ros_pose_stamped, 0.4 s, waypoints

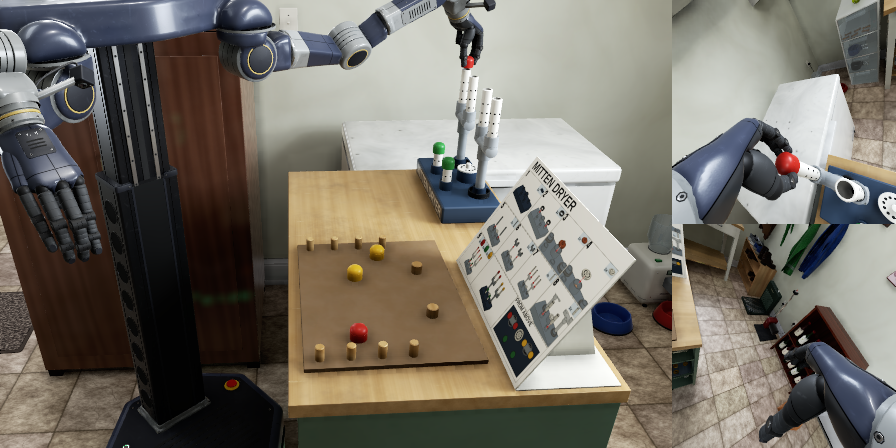R 464 -360 371, 0 0 -100, 100 0 0, 96, tips 15 -12 123, 21 106 124, 4 106 125, -13 107 122, -28 104 102. L 226 862 352, 0 -1 -100, 10 -100 1, 26, tips 15 -24 124, 24 -65 126, 6 -66 125, -10 -43 56, -22 -42 51. Base. Camera 1194 -587 756, -63 61 -48, 69 72 1
right_pose: {position: {x: 0.4641, y: -0.3605, z: 0.3705}, orientation: {x: -0.707, y: -0.707, z: 0.001, w: 0.001}}
right_gripper: {position: 0.0960}
right_thumb: {thumb_x: 0.0150, thumb_y: -0.0120, thumb_z: 0.1231}
right_index: {index_x: 0.0211, index_y: 0.1057, index_z: 0.1242}
right_middle: {middle_x: 0.0040, middle_y: 0.1063, middle_z: 0.1253}
right_ring: {ring_x: -0.0125, ring_y: 0.1067, ring_z: 0.1216}
right_little: {little_x: -0.0281, little_y: 0.1044, little_z: 0.1022}
left_pose: {position: {x: 0.2256, y: 0.8617, z: 0.3524}, orientation: {x: 0.999, y: 0.050, z: -0.002, w: 0.003}}
left_gripper: {position: 0.0264}
left_thumb: {thumb_x: 0.0152, thumb_y: -0.0243, thumb_z: 0.1243}
left_index: {index_x: 0.0236, index_y: -0.0647, index_z: 0.1256}
left_middle: {middle_x: 0.0060, middle_y: -0.0665, middle_z: 0.1249}
left_ring: {ring_x: -0.0100, ring_y: -0.0433, ring_z: 0.0560}
left_little: {little_x: -0.0220, little_y: -0.0416, little_z: 0.0507}
base: {forward: 0.0000, left: 0.0000, turn_left: 0.000}

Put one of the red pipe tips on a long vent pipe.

right_pose: {position: {x: 0.4641, y: -0.3606, z: 0.3707}, orientation: {x: -0.707, y: -0.707, z: 0.000, w: 0.001}}
left_pose: {position: {x: 0.2256, y: 0.8611, z: 0.3302}, orientation: {x: 0.999, y: 0.050, z: 0.011, w: -0.005}}
left_gripper: {position: 0.0113}
left_thumb: {thumb_x: 0.0171, thumb_y: -0.0396, thumb_z: 0.1207}
left_index: {index_x: 0.0219, index_y: -0.0549, index_z: 0.1230}
left_middle: {middle_x: 0.0055, middle_y: -0.0601, middle_z: 0.1222}
left_ring: {ring_x: -0.0102, ring_y: -0.0432, ring_z: 0.0558}
left_little: {little_x: -0.0214, little_y: -0.0412, little_z: 0.0511}
base: {forward: 0.0000, left: 0.0001, turn_left: 0.000}
